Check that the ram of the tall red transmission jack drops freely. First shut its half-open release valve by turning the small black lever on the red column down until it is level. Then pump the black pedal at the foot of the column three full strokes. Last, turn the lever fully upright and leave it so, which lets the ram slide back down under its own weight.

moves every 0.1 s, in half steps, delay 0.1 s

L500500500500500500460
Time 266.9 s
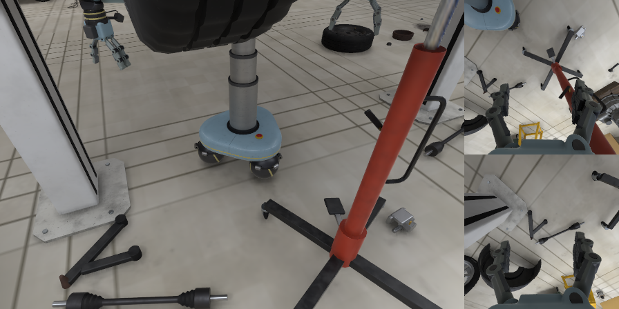C539 R397591485501600500592499461104e427542558 L591564473499600500592501460104e641498534

L500510492494496501460
L501528477486490501460
L504546462478486503460
R500498502 L506558450470480504460
L511562445466478503460
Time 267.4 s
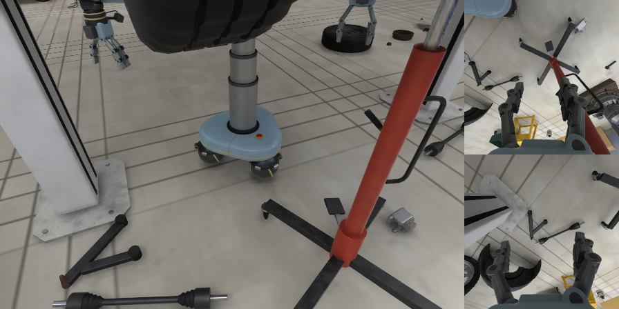C539 R397591485501600500592499461104e427541558 L592570468498599490594498467059e641501535

L512560442464476503460
L515556444464476503463
L517552443464476503500
L520548447464478503500
L522544448464478503500
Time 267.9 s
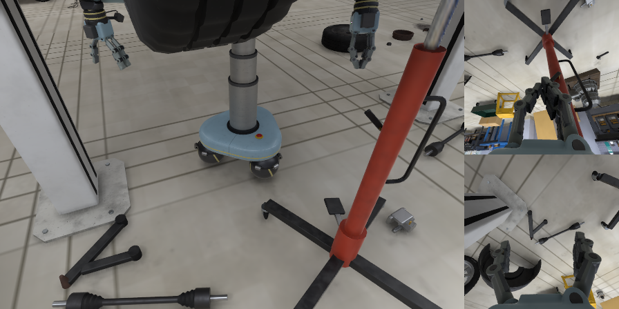C539 R397591485501600500592499461104e427542558 L596585454501592462599494488000e640518540

L525542452464476503500
L527540455464476503500
R500500500 L532536459464476502500
L535532462465476501500
L530526469470478502500
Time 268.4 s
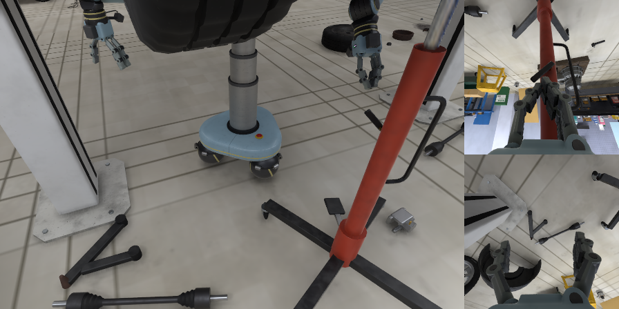C539 R397591485501600500592499461104e427542558 L603595442509577437600496509000e634535547

L524518477476484503500
L516510487482490502500
L509504494490494500500
L504502499
hold
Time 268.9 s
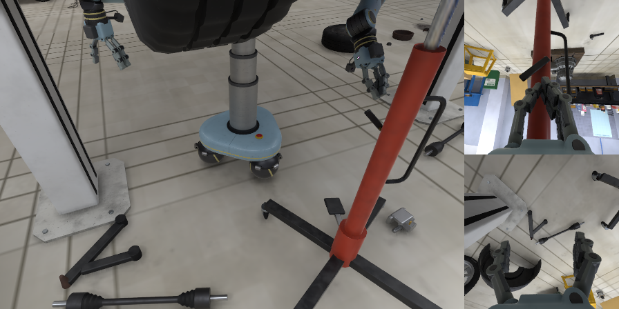C539 R397591485501600500592499461104e427542558 L607599438514567427598500520000e630543551

hold
L499500496
L503508477
L507516456
L505524444
L495526446
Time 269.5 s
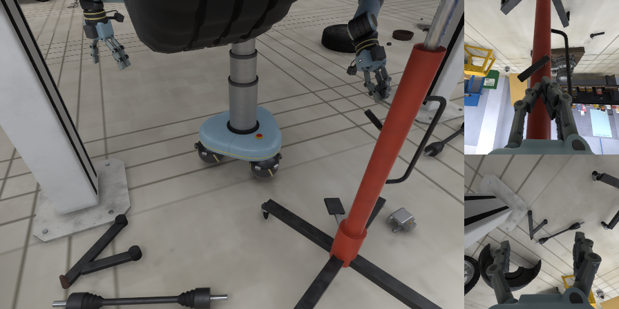C539 R397591485501600500592499461104e427542558 L608601434515567427598500520000e626547548

L474526465
L456524485
L448524497
L447530499
L452538496
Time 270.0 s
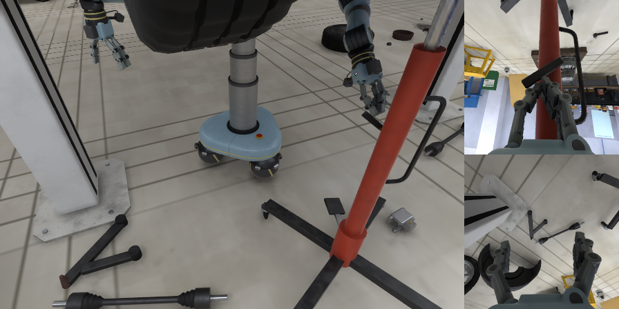C539 R397591485501600500592499461104e427542558 L603607426515567428598499520000e613556544

L458540494
L473536496
L485530497
L493520497
L498512498
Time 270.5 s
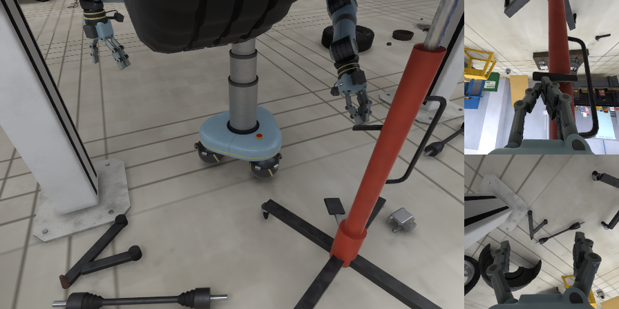C539 R396591485501600500592499461104e427542558 L595615427516567427598499520000e604562544

hold
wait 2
L499516496
L499522496
hold
L501522496
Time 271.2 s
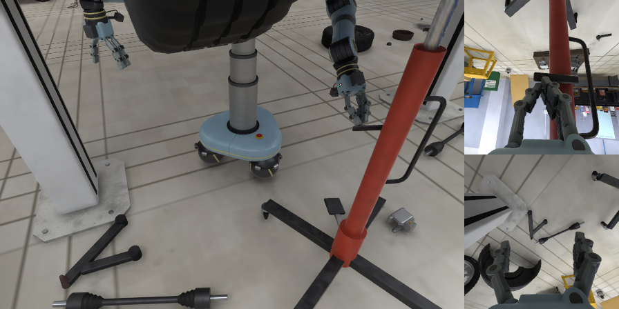C539 R397591485501600500592499461104e427541558 L595615427515566427598499520000e604562544

hold
hold
L501500496
L502482500
L501466514
L502464536
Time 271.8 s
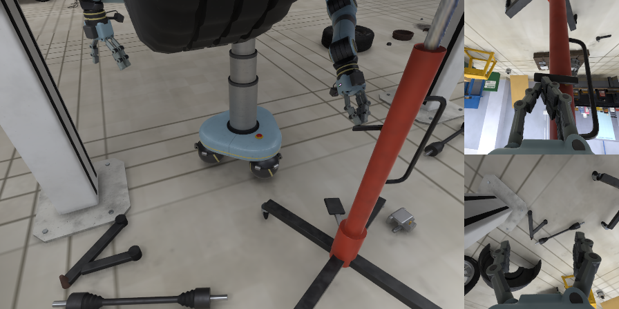C539 R397591485501600500592499461104e427542558 L595615427515567428598500520000e605562544

L503488565502502502500
R500498502 L508516576509504502500
L516552568519506502500
L526576554529508502500
L531590542535510503500
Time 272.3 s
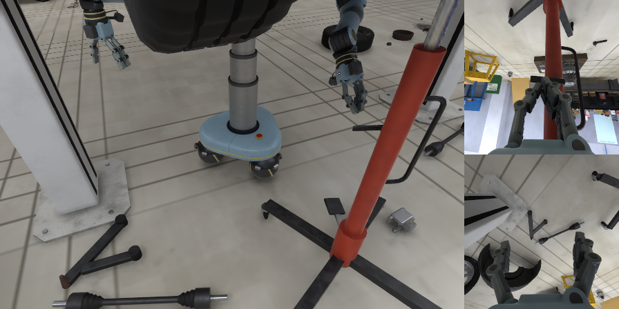C539 R397591485501600500592499461104e427542558 L596614441513571431598500518000e615558553

L533592540536510505500
L533590540536510505500
L533588542536510505500
L533584542538510504500
L531578541536510505500
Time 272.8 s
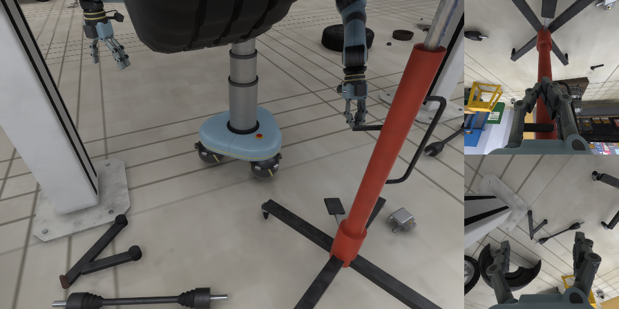C539 R397591485501600500592499461104e427542558 L605637451505589455600499509000e614559550

L527564533529510504500
L520548526523506501500
L512524516512504499500
hold
hold
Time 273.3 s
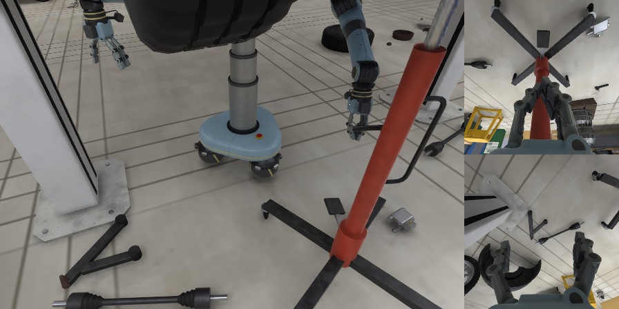C539 R397591485501600500592499461104e427542558 L610652458500597475600500503000e607560543

hold
hold
R500502500 L500502500
R500508500e500508500 L500508502e500506498
R500516500e500518500 L500516502e500516500
R502526502e500530500 L500524502e502526500
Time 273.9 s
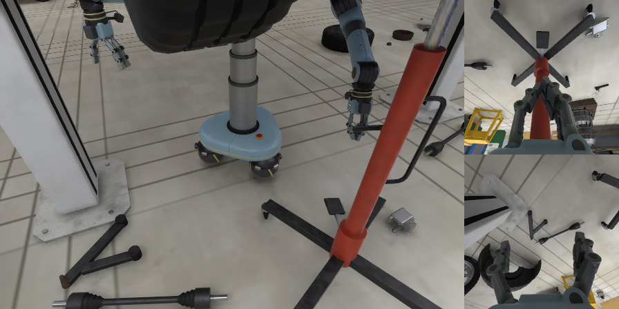C539 R396591485501600500592499461104e427542558 L611652459501597476600500502000e607560543

R502532502e500540500 L500530500e504532499
R500540502e500546500 L500538500e502540500
R500548500e500550498 L500548500e499544496
R500554500e500552498 L500554500e495546495
R500552500e500552498 L500552502e497546495
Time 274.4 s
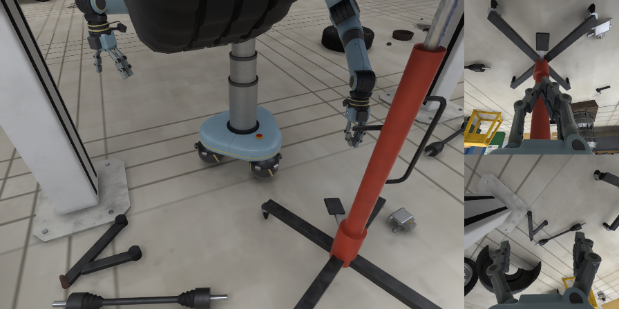C539 R397601485501600500592499461104e427552558 L611661459501597476600500502000e607568543

R500546502e500550498 L500546502500500500500e502544498
R500542502e500550498 L500542502e504542499
R500542502e500550498 L500542502e504542499
R500542500e500548498 L500540500e504542499
R500538500e499548496 L500538500e504540499
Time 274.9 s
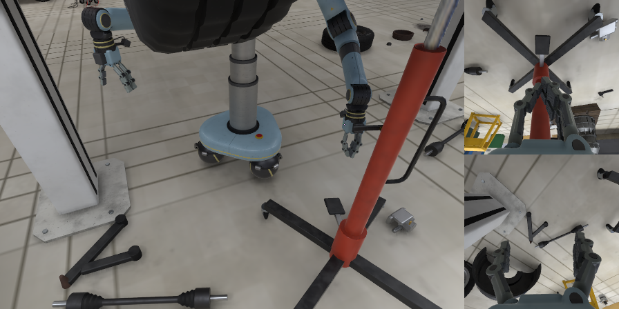C539 R397613485501600500592499461104e427565558 L611673459501597476600500502000e607579542

R500538500500500500500e499548496 L500538500e506540499
R500542500e500550498 L502542502e504542499
R500544500e500552498 L502544502e504542499
R500542502e500552498 L500542502e504542499
R500542502e500550498 L500540500e504542499
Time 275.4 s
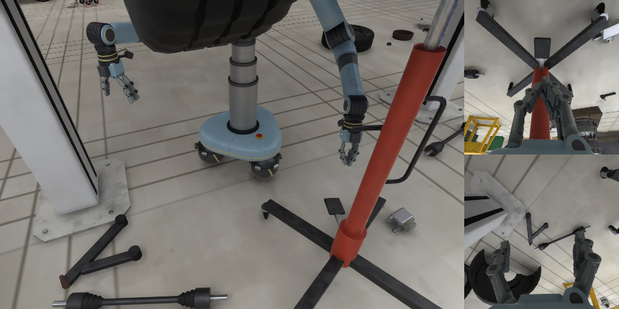C539 R397623485501600500592499461104e427577557 L611684459501597476600500502000e608590542

R500542502e500550498 L500540502502500500500e504542499
R500542500e499550496 L500542500e504542497
R500542500e499552496 L500542500e504542499
R500542500e499552496 L500542500e506542501
R500544502502500500500e499554496 L500544502e504544501
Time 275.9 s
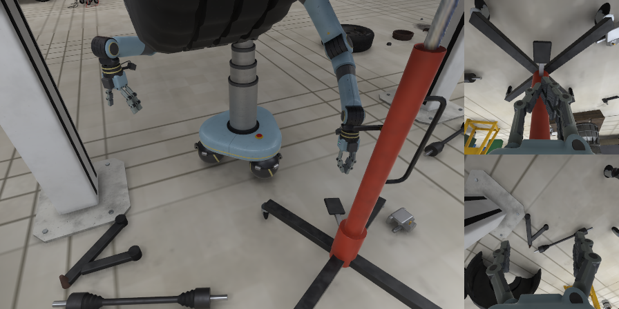C539 R397634485501600500592499461104e427590557 L611695459501597477600500502000e609600542

R500544500e499554496 L500544502e507544503
R500546500e499556496 L500544500e506544501
R500546500e500558498 L500544500e506544499
R500546502e500558500 L500546500e504544499
R500544502e500556498 L500546500e504544499
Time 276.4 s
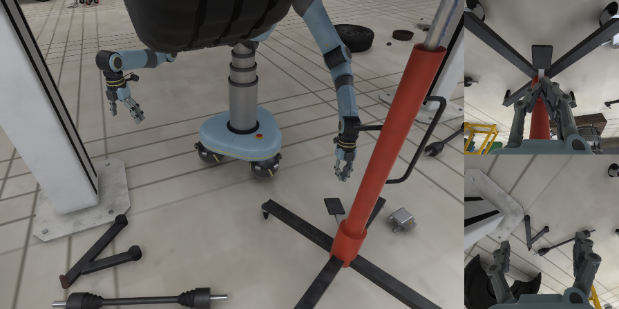C539 R397646485501600501592500461104e426604556 L611706459501597477600500502000e610611542

R500544500e498556498 L500544500e506542499
R500546500e498556498 L500544500e506542499
R500546500e500556498 L500544500e504542499
R500544502e500556498 L500544500e504542499
R500542500e500556498 L500544500e506540499
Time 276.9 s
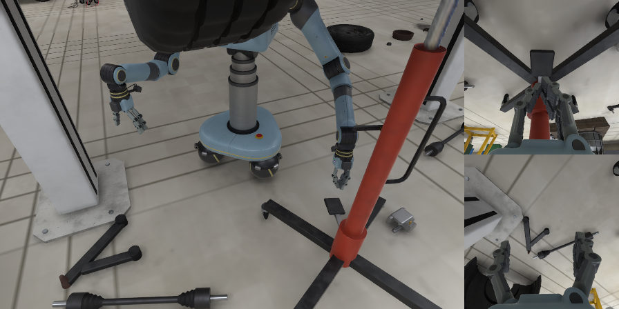C539 R397657485501600501592500461104e426618556 L611718459501597477600500502000e611622541

R500542500e498556498 L498544500e506542499
R500542500e497556496 L498542498e506540499
R500538500498500500500e497556496 L500538498498500500500e510538500
R500530498e497554495 L500532498e515532501
R500520498e497542495 L500524498e512526499
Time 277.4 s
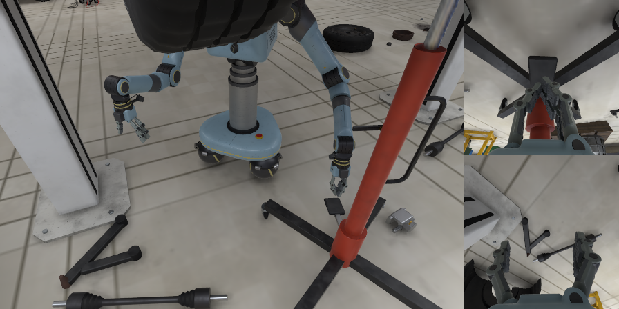C539 R397668485501600501592499461104e426632555 L611728459501597476600500502000e613632541

R500512500e497526496 L500514498e508516498
L500504498
hold
hold
hold
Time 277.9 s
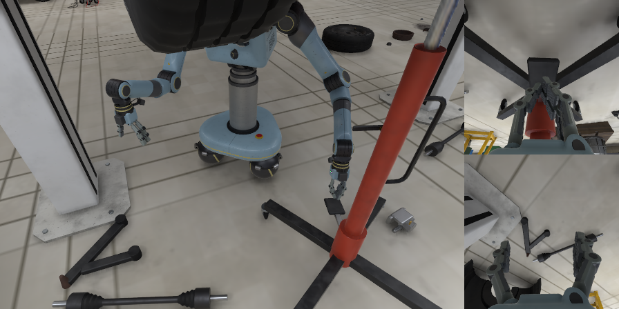C539 R397670485501600500592499461104e425638554 L611731458501597476600500502000e614636541

R500502500
hold
hold
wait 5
L502522500
L504544499498498500500
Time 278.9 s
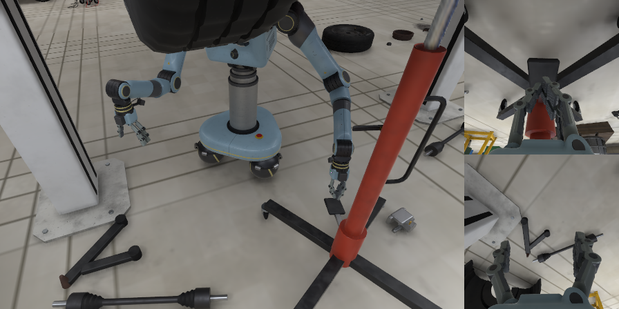C539 R397671485501600500592499461104e425638554 L611732459501597476600500502000e614636541

L502558502
L500554502
L499554504500500500500
L499554504
L499550504
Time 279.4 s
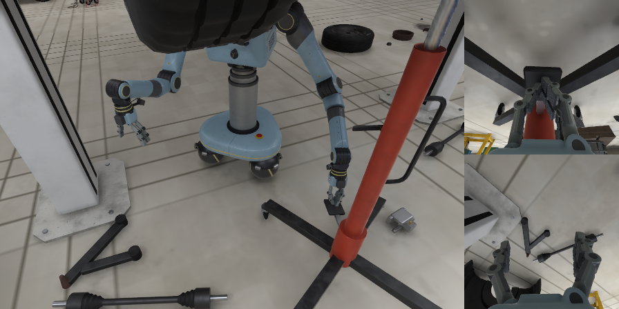C539 R397671485501600500592499461104e425638554 L611743459501597475600500503000e605642537

L499542506
L499534506
L498532509
L498532511502500502500
L498534511
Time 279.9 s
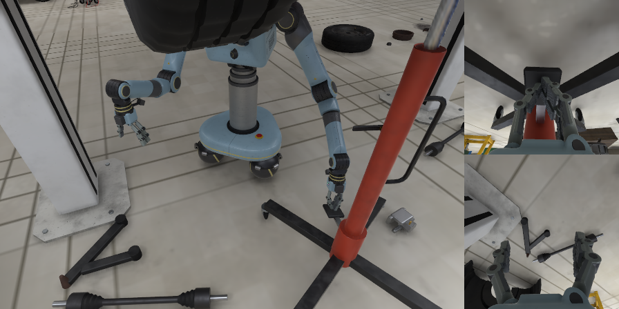C539 R396671485501600500592499461104e425638554 L611749458501597474600500503000e600644533

hold
hold
hold
hold
L498516511
L498498511
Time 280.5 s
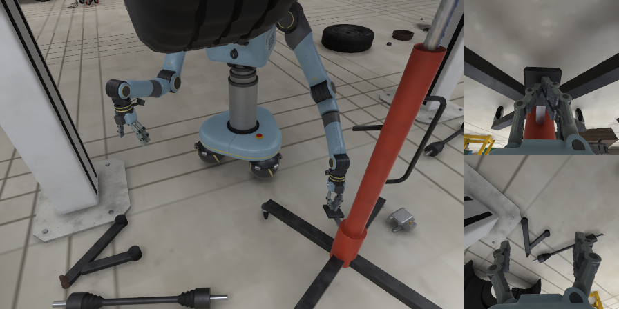C539 R396671485501600500592499461104e426638554 L611750458501597474600500503000e599644532

L499458506
L501428504
L500434500
L500466500
L500508500
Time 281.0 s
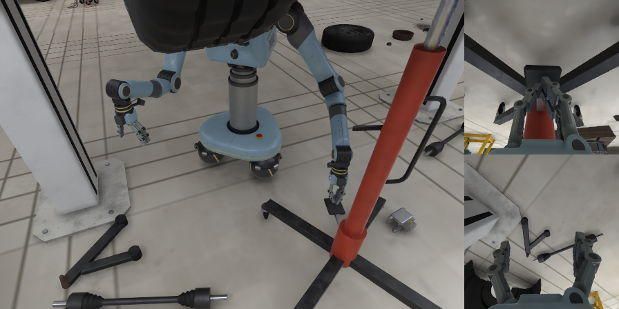C539 R397671485501600500592499461104e425638554 L611738459501597476600500503000e610639539

L500542502
L499562504
L498562502
L499554504
L497544505
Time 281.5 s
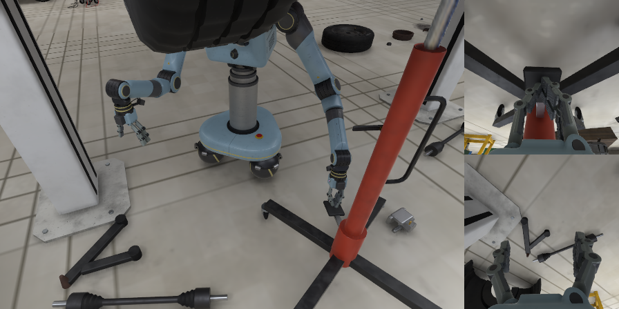C539 R397671485501600500592499461104e425638554 L611746459500597476600500503000e603643535

L497536507
L498534509
L498534509
L498534511
L498520509
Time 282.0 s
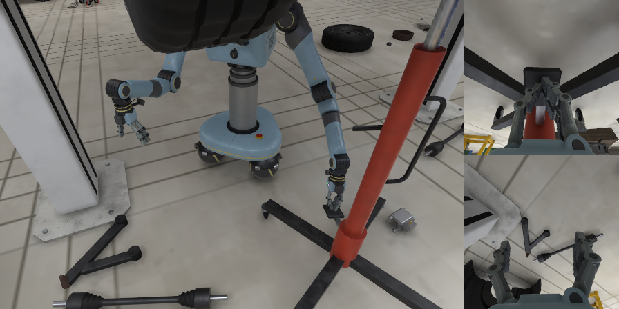C539 R396671485501600500592499461104e426638554 L611750458501597474600500503000e599644532

L498498509
L499458506
L500426502
L500434500498500500500
L500464498
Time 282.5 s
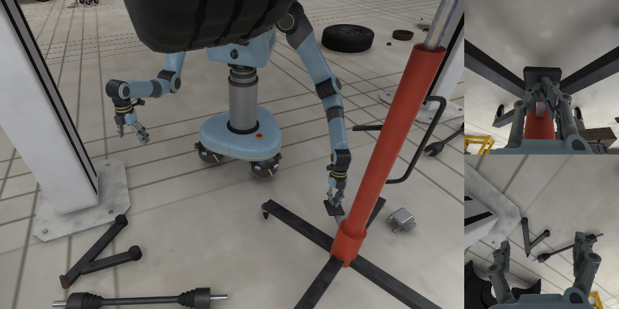C539 R397671485501600500592499461104e425638554 L611741459500597477600500503000e607641537

L498508500
L498542502
L499564504
L498560502
L499554504
